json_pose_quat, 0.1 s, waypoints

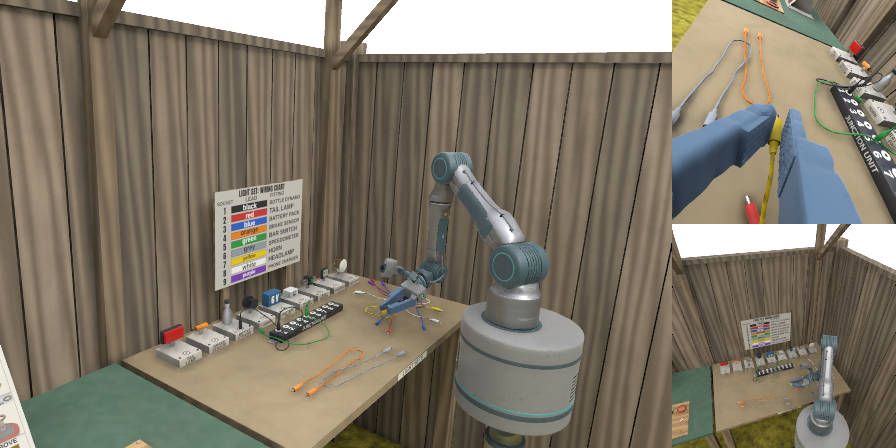R 437 10 950, 36 85 -38, 93 -33 14, 10. Base. Camera -196 1503 1619, 48 -85 -23, -87 -50 5
{"arm": {"position": [0.437, 0.010, 0.950], "rotation": [0.270, -0.656, -0.510, -0.487], "gripper": 0.010}, "base": [0.000, 0.000, 0.000]}

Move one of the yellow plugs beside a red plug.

{"arm": {"position": [0.449, 0.015, 0.930], "rotation": [0.239, -0.695, -0.442, -0.515], "gripper": 0.005}, "base": [0.000, -0.001, 0.000]}
